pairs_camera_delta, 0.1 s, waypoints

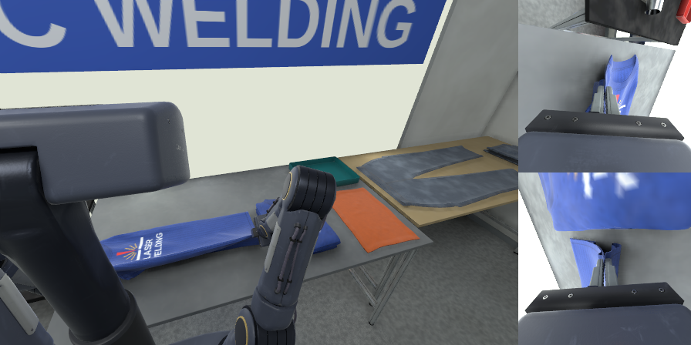R -3 249 965, -22 36 91, 23 92 -31, 3. L -589 338 794, -22 35 91, -23 -93 30, 4. Base. Camera 1614, 3 -84 -54

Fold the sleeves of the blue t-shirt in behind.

R: position x=+2 y=+9 z=-2 rotation rx=+0.5 ry=+0.0 rz=+0.0 grip=-3 | L: position x=+0 y=+10 z=-2 rotation rx=+0.2 ry=+0.0 rz=+0.0 grip=-3 | base forward=+1 left=+0 turn_left=+0.0
